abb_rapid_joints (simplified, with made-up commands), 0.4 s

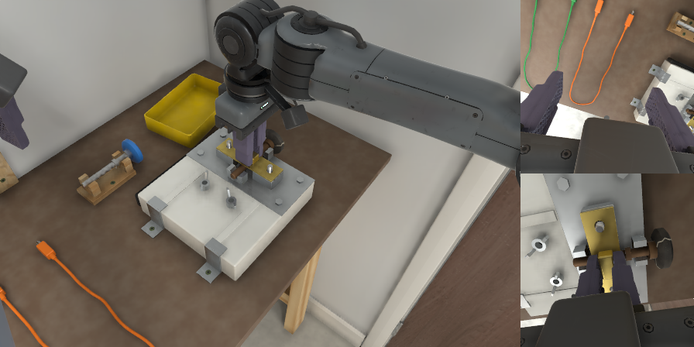R joints 8 0 -2 84 1 -91 1, 479 -232 934, 1 0 -100, 0 -100 0, 15. L joints 25 -5 -20 90 4 -111 28, 548 89 1122, 10 2 -99, 21 -98 0, 94. Torso joints 652. Camera 188 128 1412, 39 -53 -75, -79 -62 2
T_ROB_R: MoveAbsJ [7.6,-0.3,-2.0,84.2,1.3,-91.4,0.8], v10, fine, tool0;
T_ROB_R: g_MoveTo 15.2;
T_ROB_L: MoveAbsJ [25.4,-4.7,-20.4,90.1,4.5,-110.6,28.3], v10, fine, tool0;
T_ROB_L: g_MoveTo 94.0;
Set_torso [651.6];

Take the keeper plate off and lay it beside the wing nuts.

T_ROB_R: MoveAbsJ [7.6,-0.3,-3.2,87.6,1.6,-94.8,1.5], v60, fine, tool0;
T_ROB_R: g_MoveTo 0.0;
